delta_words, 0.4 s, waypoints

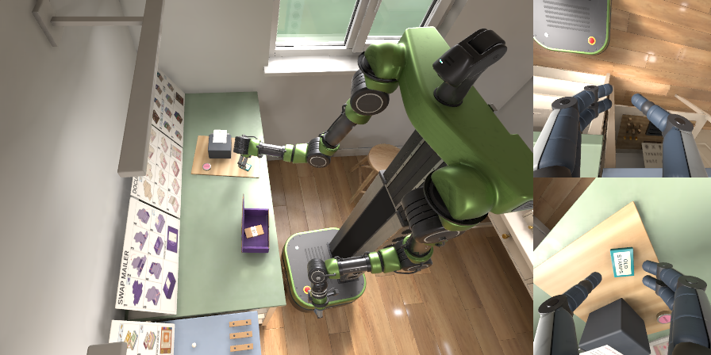R -22 1318 913, -6 100 3, -44 0 -90, 56, tips 0 -37 145, 12 36 147, -12 36 146. L 292 1366 216, 6 100 -8, 20 -9 -98, 26, tips 0 22 145, 12 -21 147, -12 -21 146. Base. Camera 1387, 5 85 52, 100 -6 0

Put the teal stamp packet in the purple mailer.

R left 4 down 45 tipaway 0 open 1t500500500i500500500m500500500 L right 0i500500500m500500500 B500500500
